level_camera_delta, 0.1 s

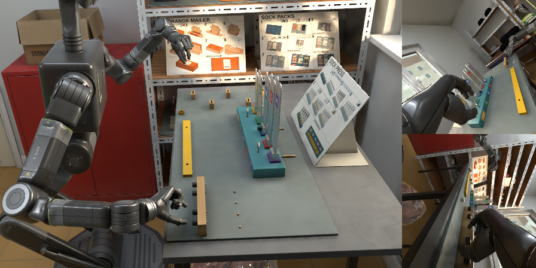R -80 763 912, 74 65 18, -2 -25 97, 26, tips 15 18 124, 15 76 125, 7 43 74, -10 40 66, -22 39 59. L -90 555 1676, 37 80 -47, -34 59 73, 27, tips 15 -26 125, 24 -68 125, 6 -68 126, -10 -40 66, -21 -39 60. Base. Camera 807, -2 48 87, 100 4 0

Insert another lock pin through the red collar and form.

R501500500500500500501t500500500i500500500m500500500r499500500l500500499 L500500500t500501500i500499500m500500500r500500500l501501499 B500500500
